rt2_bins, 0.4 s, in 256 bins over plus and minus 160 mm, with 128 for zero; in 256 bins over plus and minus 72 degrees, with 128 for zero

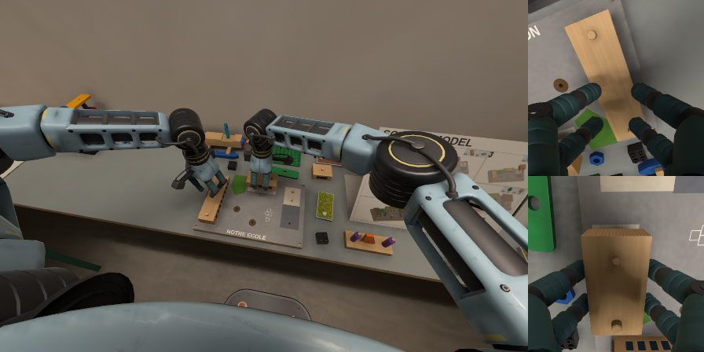R 490 84 64, -1 0 -100, -100 0 1, 43, tips 19 -29 130, 19 30 131, -19 30 131, -19 -29 131. L 409 232 102, 0 0 -100, 34 94 0, 26, tips 19 21 131, 19 -21 131, -19 -20 131, -19 21 131. Base. Camera 127 14 586, 58 10 -81, 17 -98 0

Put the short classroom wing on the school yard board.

0 128 128 127 128 128 128 190 128 128 128 128 128 128 128 128 128 128 128 128 128 128 128 128 128 128 195 128 128 128 128 128 128 128 128 128 128 128 128 128 128 128
